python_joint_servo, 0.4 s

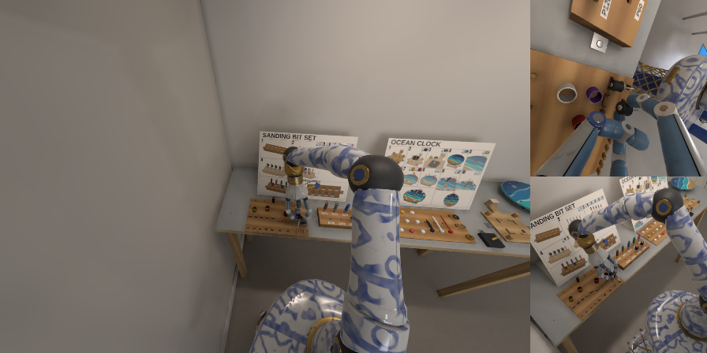R joints -9 48 33 85 -23 86 -140, 420 187 905, -41 -32 -85, -89 -6 45, 27, tips 0 29 103, 17 12 147, -12 8 147. Torso joints 516. Base. Camera 15 181 1541, 64 25 -72, 36 -93 0
arm.servo_j([-0.152, 0.842, 0.570, 1.484, -0.402, 1.502, -2.447])
arm.gripper.move(0.027)
arm.move_thumb(0.000, 0.029, 0.103)
arm.move_index(0.017, 0.012, 0.147)
arm.move_middle(-0.012, 0.008, 0.147)
torso.move(0.516)
base.move(0.000, 0.000, 0.000)

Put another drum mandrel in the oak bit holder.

arm.servo_j([-0.124, 0.570, 0.508, 1.773, -0.498, 1.208, -2.187])
arm.gripper.move(0.012)
arm.move_thumb(0.000, 0.028, 0.102)
arm.move_index(0.010, 0.011, 0.146)
arm.move_middle(-0.004, 0.007, 0.143)
